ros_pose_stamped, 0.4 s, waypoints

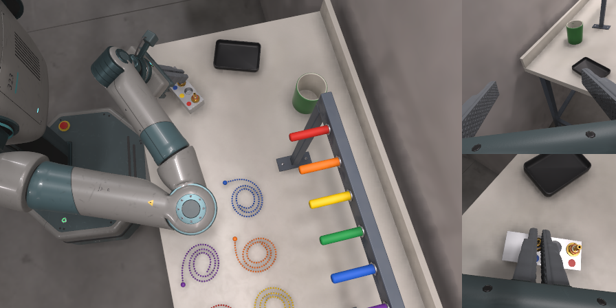R 475 24 65, 48 31 -82, 54 -84 0, 7. L 565 404 284, 67 -59 -45, -69 -72 -9, 128. Camera 545 -511 1051, 4 29 -95, 99 -12 0
right_pose: {position: {x: 0.4748, y: 0.0242, z: 0.0648}, orientation: {x: -0.915, y: -0.269, z: -0.288, w: 0.083}}
right_gripper: {position: 0.0067}
left_pose: {position: {x: 0.5651, y: 0.4038, z: 0.2836}, orientation: {x: 0.782, y: -0.340, z: 0.498, w: 0.159}}
left_gripper: {position: 0.1280}

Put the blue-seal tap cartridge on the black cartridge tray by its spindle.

right_pose: {position: {x: 0.4752, y: 0.0247, z: 0.0759}, orientation: {x: -0.915, y: -0.269, z: -0.287, w: 0.083}}
right_gripper: {position: 0.0001}
left_pose: {position: {x: 0.5651, y: 0.4038, z: 0.2836}, orientation: {x: 0.782, y: -0.340, z: 0.498, w: 0.158}}
